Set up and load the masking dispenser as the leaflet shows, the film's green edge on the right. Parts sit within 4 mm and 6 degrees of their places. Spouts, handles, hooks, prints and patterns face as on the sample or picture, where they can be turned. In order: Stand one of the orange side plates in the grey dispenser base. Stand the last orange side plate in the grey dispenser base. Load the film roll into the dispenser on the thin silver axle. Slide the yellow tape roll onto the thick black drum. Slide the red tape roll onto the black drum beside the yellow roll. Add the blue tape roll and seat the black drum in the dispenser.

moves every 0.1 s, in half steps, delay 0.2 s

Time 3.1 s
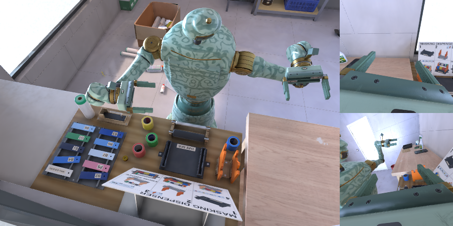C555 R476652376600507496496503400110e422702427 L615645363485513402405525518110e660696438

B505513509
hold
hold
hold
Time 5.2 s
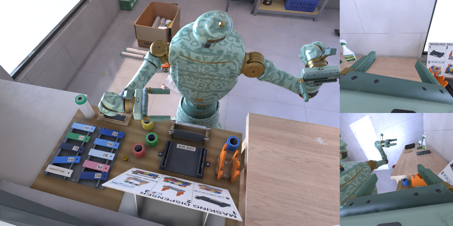C555 R491652366600507501501503400110e435702414 L631645362490513401404525513110e667702424

Le478508457
Le481506465
hold
hold
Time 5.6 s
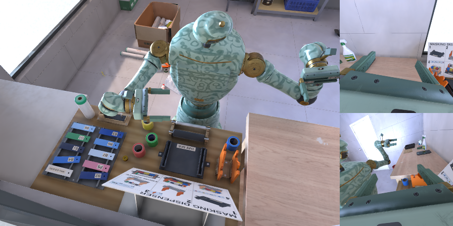C555 R491652366600507501501503400110e435702414 L631645362490513401404525513110e663704415

hold
L496512491503500503500
L488526479510502507500e503510512
L480548461516504510500e504512522
L472566449521506512500e500518520
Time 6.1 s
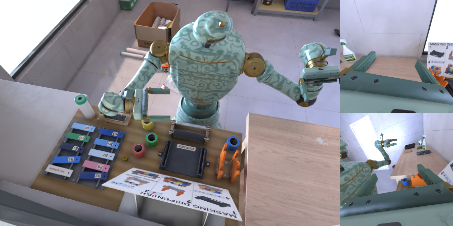C555 R491652367600507501501503400110e435702414 L630646361490514401404525513110e662705413

L463578440526506514500e498514510
L456580439531506514500e502502504
L447576443532506512500e505486496
L438572447532506507500e506474484
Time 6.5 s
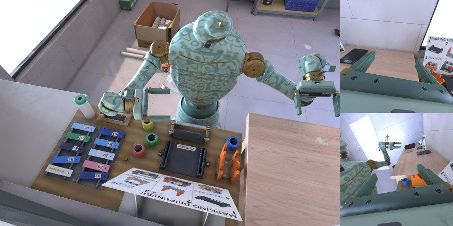C555 R491652367600507501501503400110e435702414 L625658351485527405403514519110e662708416

L427566452533506505500e504454470
L421562457534506502460e506434464
L420554466530504499460e493438452
L424546474530502497460e471460432
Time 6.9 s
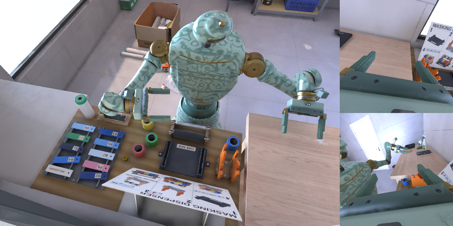C555 R491652366600507501501503400110e435702414 L612674339479547414403503525110e663702413

L417540477530500497460e450472415
L407538479531500495471e439466411
L401536482533500491500e430454411
L398534485533500489500e422448417
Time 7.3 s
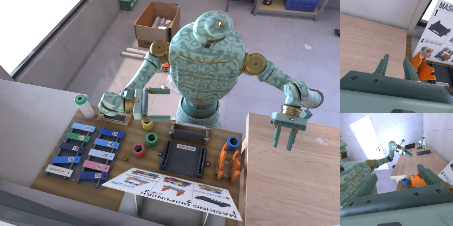C555 R491652366600507501501503400110e435702414 L596685333479566428404498526030e658693400

L398532485533498489500e420444427
L404530487531498490500e419444439
L422522490525498493500e431452455
L446514492518498496500e452464472
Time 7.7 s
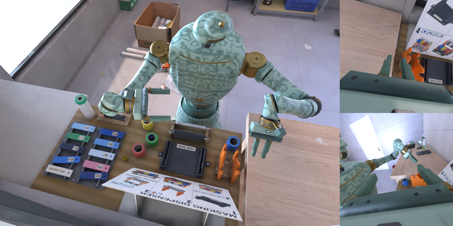C555 R491652366600507501501503400110e435702414 L577692329484580443403499525026e642683382

L470506496508500498500e471480485
L487502500e489494494
L496498502500500500500e497498499
Le500498500
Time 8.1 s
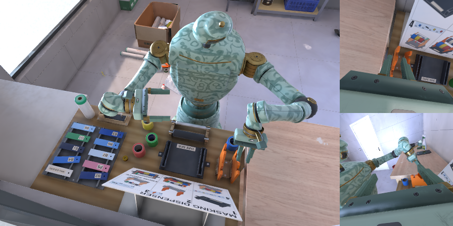C555 R491652366600507501501503400110e435702414 L563697327489590457403500523026e631675375

hold
hold
hold
hold
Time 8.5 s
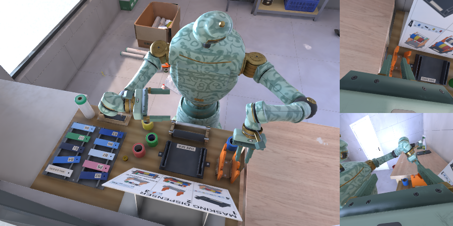C555 R491652366600507501501503400110e435702414 L562697327490590457403500523026e631675375

L501496502
hold
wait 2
L502508504
L501518506
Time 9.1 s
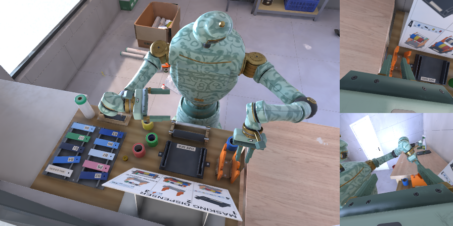C555 R491652366600507501501503400110e435702414 L562697327489590457403500523026e631674375

L501536506
L500552504e509522505
L499564503e512522508
L501568502
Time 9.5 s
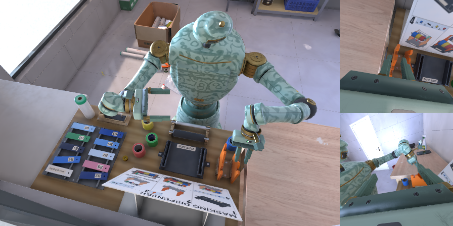C555 R491652366600507501501503400110e435702414 L562703328489590457403500523026e632677376

L501562502
L501556502
L500538500
L501520502
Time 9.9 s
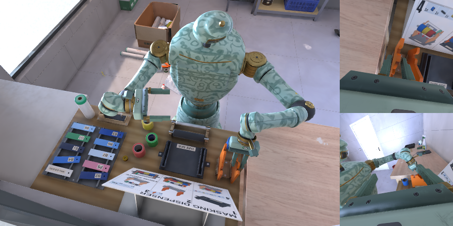C555 R491652366600507501501503400110e435702414 L562716328489590457403500523026e634683377

L501508502
hold
hold
L500498500500502500474
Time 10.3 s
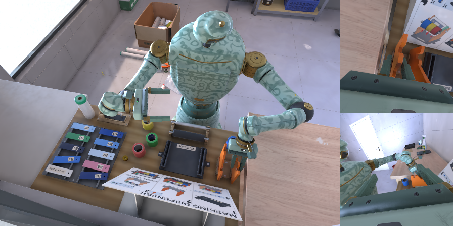C555 R491652366600507501501503400110e435702414 L562721328489590457403500523026e634686378

hold
L501498502
hold
hold
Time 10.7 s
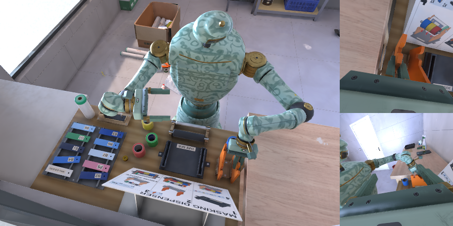C555 R491652366600507501501503400110e435702414 L562721328489590457403500524008e634686378

hold
R491500500500506500500 L501488502
R479500497503512501500 L501476502
R458500495503522503500 L497454503
R444500493506530504500 L495434504
R434502491506536504500 L492416506
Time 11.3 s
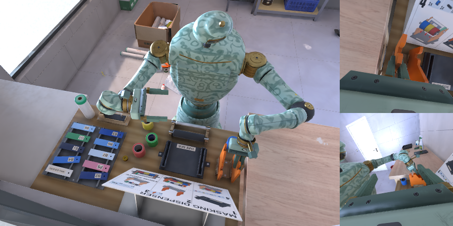C555 R489652366600507497497504400110e433702415 L563719328489590457403500524008e634685378

R431502488506536504500 L487404506
R428502487506538504500 L484396508
R429500489506538504500e469502537 L482394508
R429500489507538506500e470500536 L476398511
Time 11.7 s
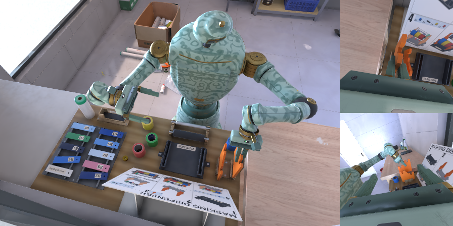C555 R474653363595511471470508405110e426703423 L560700329489590457403500524008e632676376

R426502488507538506460e470498536 L470404512
R424502489507538506460 L452426516
R425502491506538504460 L432450520
R430508491506538504479 L414476524
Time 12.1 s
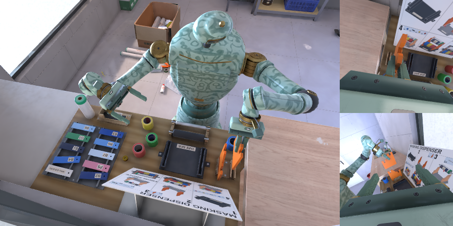C555 R459653360583516447445511417086e419703431 L555680330489590457403500524008e625662374

R431518490506538504500 L403492528e422474490
R435530493507538506500 L396504528e417478492
R440538495507538506500 L400510527
R444544493506538504500 L406526526
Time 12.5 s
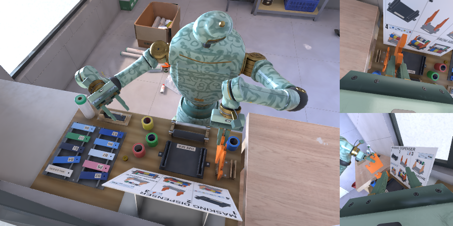C555 R444656358565521427424513436050e413703439 L536676335490590457403500524008e610655372

R444546493506538504500 L412540525e426508497
R445548495506538504500e497524537 L414556524e431518499
R448544498506534504500e499520531 L416562524e431524499
R463534497506526504500 L420566522e433524503
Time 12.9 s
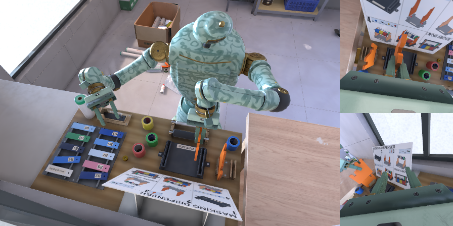C555 R432666357542527413409513460050e411707448 L517682340490590457403500524008e593654371

R475520498503518503500 L422566521e433524507
R489510501 L420566522e430530510
L422566521e430526515
L430564519e437526516
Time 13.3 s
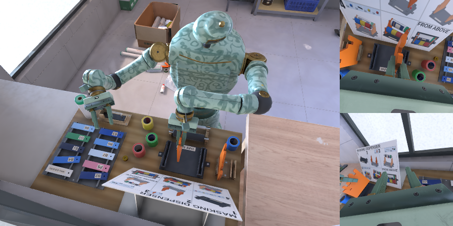C555 R424672356526531408403512477050e411710453 L500696345490590457403500524008e579659372

L441556516e446528516
L461542511501500502500
L481526507
L495512503
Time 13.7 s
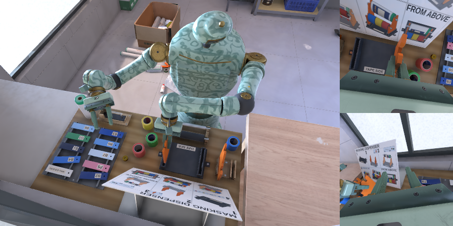C555 R424672356526531408403512477050e411710454 L487708348490589457403500524008e565664375

hold
hold
hold
hold
R501498502
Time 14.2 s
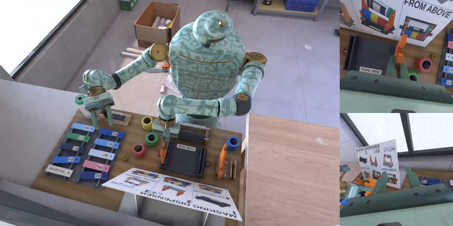C555 R424672356526531408403512477050e411710454 L484712349489590457403500524008e562667376

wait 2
L500500500
L502504499499500498500
R501498502 L502506499
L502506499
L502506499
L501506502
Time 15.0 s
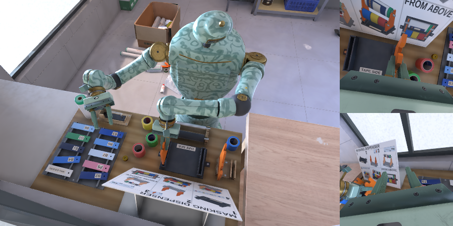C555 R424672356526531408403512477050e411710454 L484713348490590457403501524008e562667376

L501510502
L501514502e497502499
L501520502e502500499
L501522502e502500499
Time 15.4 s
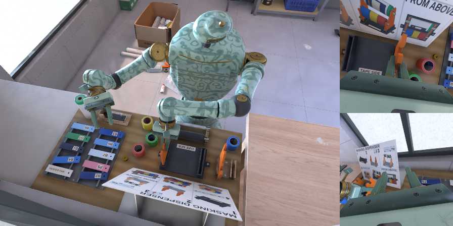C555 R424672356526531408403512477050e411710454 L484715348490590457403500524008e562669375

L501530502
L500536500
L500534500
L500528500
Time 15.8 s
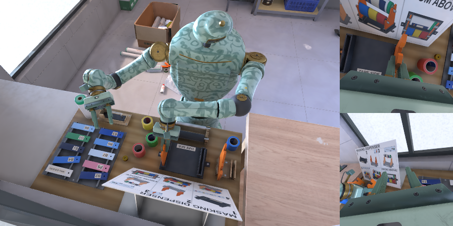C555 R425672356526531408403512477050e411710454 L484718348489589456403500524008e563668375

L500518500
L500508500
L501502502
R500498500 L501498502
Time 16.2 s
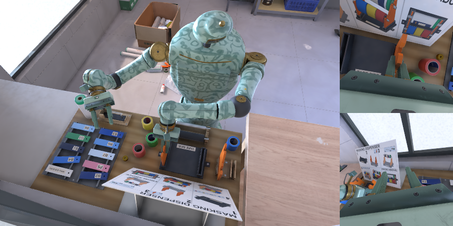C555 R425672356526531408403512477050e411710454 L484720348490589456403500524008e562670375

hold
hold
hold
hold
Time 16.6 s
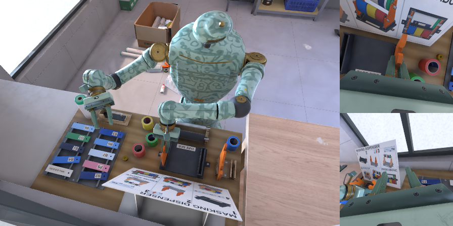C555 R424672356526531408403512477050e411710453 L484720348490589456403500524008e563670375

L501498502502500499518
hold
hold
L500498500500500500500
L500490500
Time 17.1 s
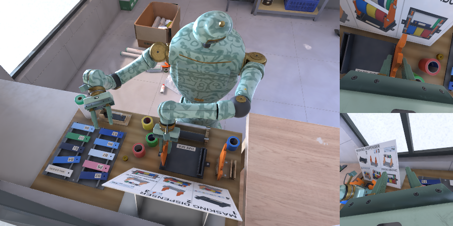C555 R424672356526531408403512477050e411710454 L484720348490590457403501524026e562670375

L501476502
L503454503
L507430501
L521420497504500500500
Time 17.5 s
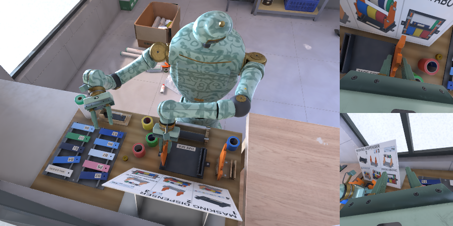C555 R424672356526531408403512477050e411710454 L484718348490590457403501524026e562668375

L543428493508500498500
L567446489514500496500
L587462484518500496500
L601474480520500495500
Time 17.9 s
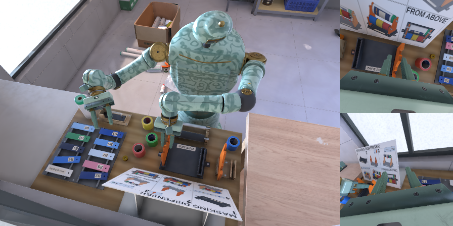C555 R424672356526531408404512477050e411710454 L489704348490591459403500524026e566659375

L607486479522500494500
L608492481523500494500
L608498481523500494500
L608504481521500493500e576506493
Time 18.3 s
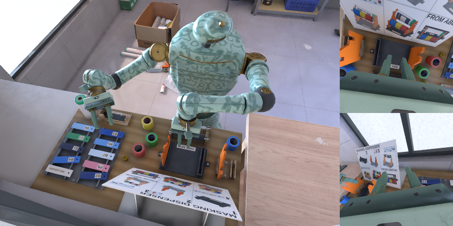C555 R424672356526531408404512477050e411710454 L505698344492595470403500524026e583655372

L607510479521500493500
L605516480522500494500
L599520481522500494500
L584518485517498494500
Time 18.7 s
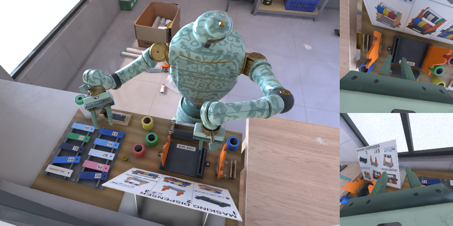C555 R424672356526531408404512477050e411710454 L530698339497599487403500524026e599656370

L559512490513498494500
L533506496507500497500
L513502499
hold
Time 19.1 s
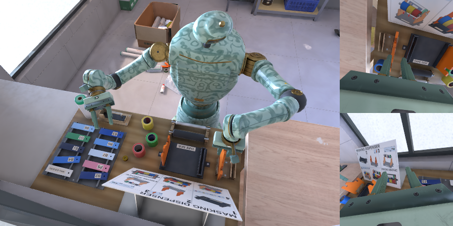C555 R425672356526531408403512477050e411710454 L547702336500600500403500524026e610657371

hold
hold
L501506502
L501518502
L503534501
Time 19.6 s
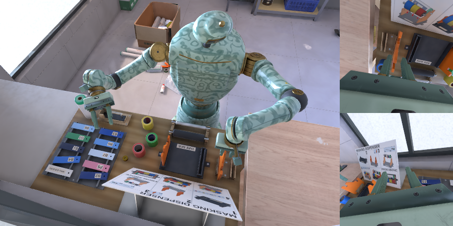C555 R424672356526531408403512477050e411710454 L549702336501600501403501524026e611657371

L502548499
L502562499
L500568500
L501564502
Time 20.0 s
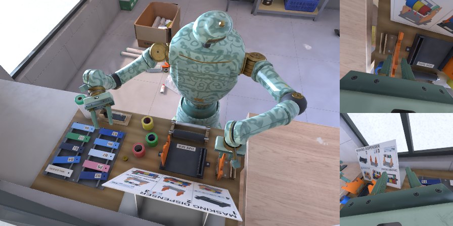C555 R424672356526531408403512477050e411710454 L549711336501600501403501524026e612661371

L501556502
L501542502
L500524500
L500508500
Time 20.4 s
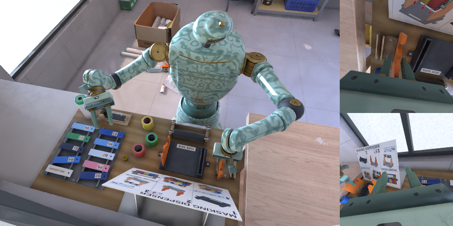C555 R424672356526531408403512477050e411710454 L549724336501600501403501524026e613669370

hold
hold
L501498502500500500474
hold
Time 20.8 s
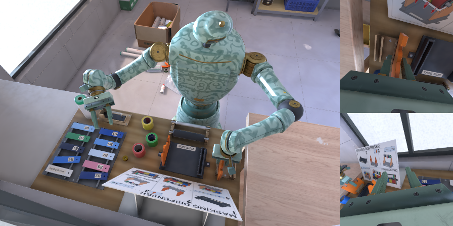C555 R424672356526531408403512477050e411710454 L549726336501600501403501524026e613671369

hold
hold
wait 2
L500490500
L501480502
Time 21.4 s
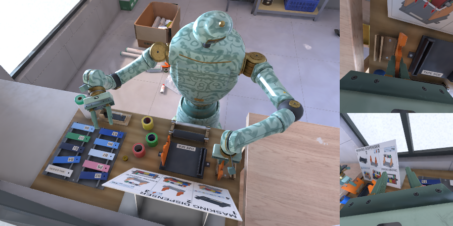C555 R424672356526531408403512477050e411710454 L549726336501600501403500524008e613671369

L501468502500506500500
L499462503500512500500
L496468502500522500500
L495474503499532498500
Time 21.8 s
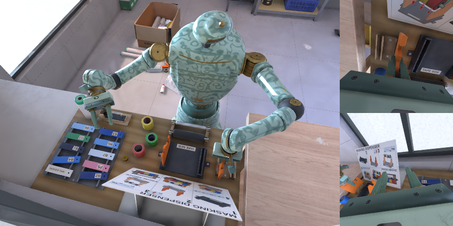C555 R424672356526531408403512477050e411710454 L549722336500600501403500526008e613669370

L493484503500536500500
L493486503500538500500
L493490503500540500500
L493488503500538500500
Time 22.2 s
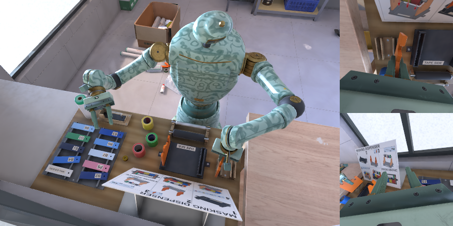C555 R424672356526531408403512477050e411710454 L548717336501600501410500543008e612665370

L493488503500540500500
L493490503500538500500
L493490503500538500500
L493488503500540500500
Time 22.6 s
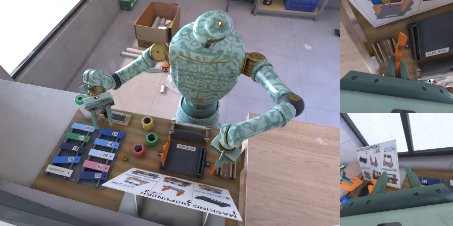C555 R424672356526531408403512477050e411710454 L546715336501600501428500570008e610663370

L493488503500540500500
L493490503500538500500
L495490503500538500500
L495488503501540502500
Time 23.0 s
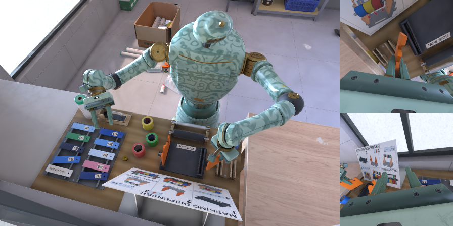C555 R424672356526531408403512477050e411710454 L545713337501600501451500587008e609661370

L493488503501538502500
L491490504500538500500
L491492504500538500500
L491494504500540500500
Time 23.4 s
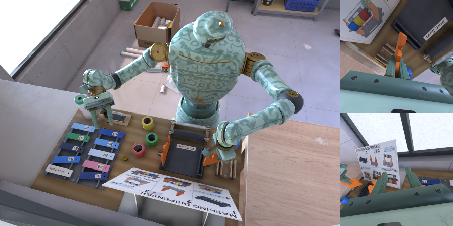C555 R425672356526531408403512477050e411710454 L543712337501600501477499597008e607659370

L491496504500540500500
L489498505498540501500
L489498505498538501500
L489498505500538500500
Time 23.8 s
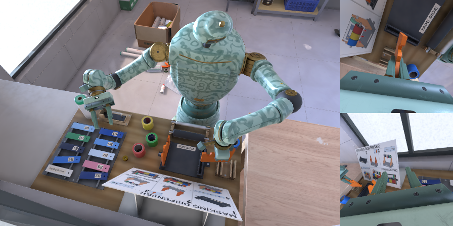C555 R425672356526531408403512477050e411710454 L541711338501600501506499600008e605657371

L489498505500538500500
L489498505500538500500
L491498504500538500500
L488498503500540500500
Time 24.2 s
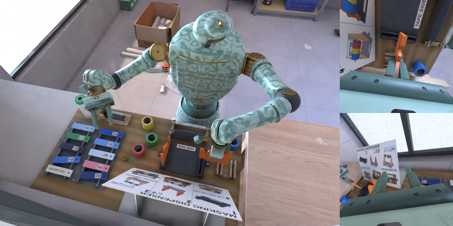C555 R424672356526531408403512477050e411710454 L539711338501600500533500594008e604656371

L488498503500540500500
L489496505500538500500
L491496504500538500500
L491498504500538500500
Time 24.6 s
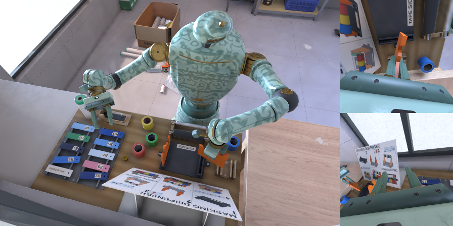C555 R424672356526531408403512477050e411710454 L536711339501600500559499581008e601655371

L489500505500538500500
L489500505500538500500
L491502504500540500500
L491504504500540500500
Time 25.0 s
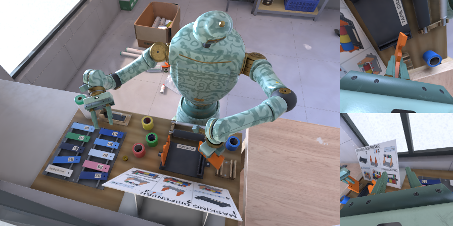C555 R424672356526531408403512477050e411710454 L534711340501600500579499562008e600655371

L491504504500538500500
L491504504500538500500
L491502504500540500500
L491502504501540502500
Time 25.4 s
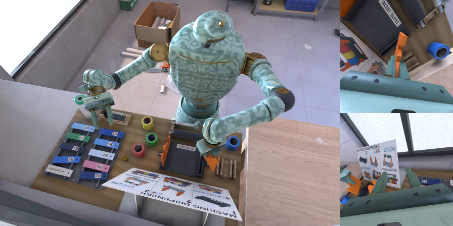C555 R424672356526531408403512477050e411710454 L532712340501600500593499537008e598655371

L490502502501538502500
L491504504500538500500
L491504504498538501500
L491504504498538501500
